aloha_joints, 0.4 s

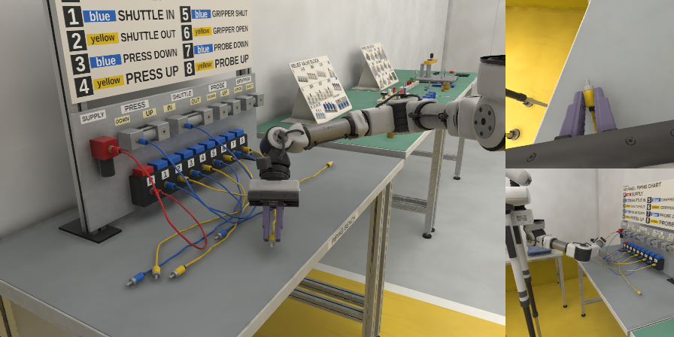R joints 53 80 -98 108 -60 65 -70, 640 163 45, -30 64 -71, 90 43 0, 13. Torso joints 681. Base. Camera 231 880 488, 50 -80 -33, -85 -53 -3
[0.922, 1.397, -1.702, 1.892, -1.050, 1.142, -1.215, 0.12, 0.681, 0.000, 0.000, 0.000]

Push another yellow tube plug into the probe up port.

[1.110, 1.449, -1.652, 1.924, -1.026, 1.092, -1.093, 0.00, 0.681, 0.000, 0.000, 0.000]
